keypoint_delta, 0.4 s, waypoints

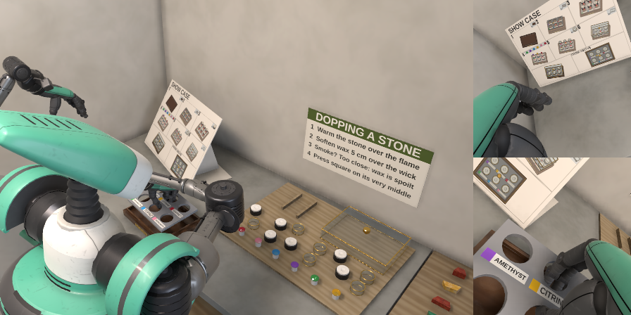R -223 858 1085, 3 100 7, 73 -7 68, 19, tips 15 28 125, 24 62 125, 7 62 126, -10 43 56, -22 41 51. L -511 607 1165, 0 100 0, -59 0 -81, 96, tips 15 12 123, 21 -106 124, 4 -106 125, -13 -107 122, -28 -104 102. Base. Camera 932, 1 53 85, 100 -1 0

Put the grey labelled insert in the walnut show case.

R498527504512499515490500495t500519494i499493498m499489496r500500500l500500500 L500500500 B500500500
